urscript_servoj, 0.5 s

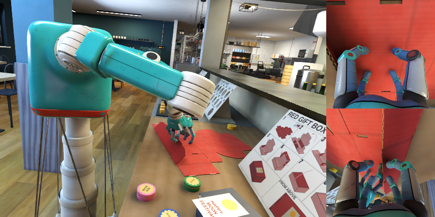R joints 65 47 -82 115 48 -57 -42, 431 -94 830, 34 32 -89, -69 72 0, 44, tips 0 -29 123, 26 0 122, 0 29 123, -29 0 123. L joints 89 5 -109 52 -72 58 104, 488 -15 775, 0 0 -100, 73 69 0, 71, tips 0 41 123, 42 0 123, 0 -43 123, -42 0 123. Torso joints 445. Base. Camera 87 -877 1180, 30 92 -26, 95 -29 10
servoj([1.1261, 0.8128, -1.4309, 2.0080, 0.8403, -1.0003, -0.7388]) # right
rq_move(167) # right
set_thumb([0.000, -0.029, 0.123]) # right
set_index([0.026, 0.000, 0.122]) # right
set_middle([0.000, 0.029, 0.123]) # right
set_ring([-0.029, 0.000, 0.123]) # right
servoj([1.5467, 0.0808, -1.9020, 0.9144, -1.2586, 1.0210, 1.8202]) # left
rq_move(110) # left
set_thumb([0.000, 0.041, 0.123]) # left
set_index([0.042, 0.000, 0.123]) # left
set_middle([0.000, -0.043, 0.123]) # left
set_ring([-0.042, 0.000, 0.123]) # left
set_torso([0.445])
set_base([0.000, 0.000, 0.0000])

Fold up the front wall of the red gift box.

servoj([1.1973, 0.8475, -1.4178, 2.0257, 0.9601, -1.0574, -0.7816]) # right
rq_move(187) # right
set_thumb([0.000, -0.024, 0.123]) # right
set_index([0.027, 0.000, 0.124]) # right
set_middle([0.000, 0.024, 0.123]) # right
set_ring([-0.024, 0.000, 0.123]) # right
servoj([1.5196, 0.0618, -1.9276, 0.9043, -1.2811, 0.9891, 1.8402]) # left
rq_move(117) # left
set_thumb([0.000, 0.042, 0.124]) # left
set_index([0.048, 0.000, 0.125]) # left
set_middle([0.000, -0.039, 0.124]) # left
set_ring([-0.039, 0.000, 0.123]) # left
